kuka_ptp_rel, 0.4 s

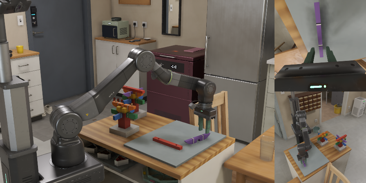R joints 11 64 44 0 72 -9, 729 -193 67, 0 0 -100, 4 100 0, 36. Torso joints 460. Base. Camera -535 -1278 770, 58 76 -29, 79 -61 -1

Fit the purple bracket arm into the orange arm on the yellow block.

PTP_REL {A1 -0.15, A2 -0.09, A3 0.21, A4 0.00, A5 -0.11, A6 0.15}
